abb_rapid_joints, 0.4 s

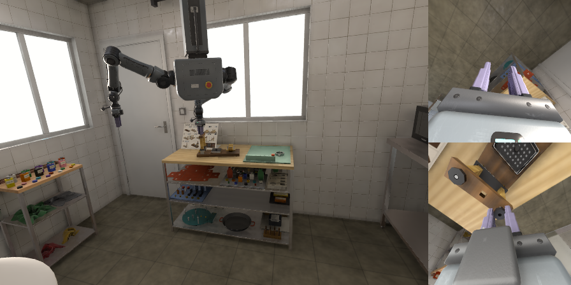R joints 77 14 -112 94 -66 -15 -133, 394 -40 237, 1 0 -100, -83 -55 -1, 25. L joints 31 126 -71 117 -47 13 2, 170 619 416, 0 0 -100, 100 0 0, 40. Torso joints 765. Base. Camera -1606 239 655, 95 -19 -25, -21 -97 -7
T_ROB_R: MoveAbsJ [77.0,13.8,-112.0,94.5,-65.5,-14.9,-133.5], vmax, fine, tool0;
T_ROB_R: g_MoveTo 24.8;
T_ROB_L: MoveAbsJ [31.3,125.8,-71.2,117.4,-47.1,12.5,2.3], vmax, fine, tool0;
T_ROB_L: g_MoveTo 40.0;
Set_torso [765.4];
Set_base [0.0,0.0,0.0];

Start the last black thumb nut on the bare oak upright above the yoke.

T_ROB_R: MoveAbsJ [77.1,13.9,-112.0,94.8,-65.7,-14.8,-133.3], vmax, fine, tool0;
T_ROB_R: g_MoveTo 0.0;
T_ROB_L: MoveAbsJ [31.3,125.9,-71.2,117.5,-47.2,12.6,2.3], vmax, fine, tool0;
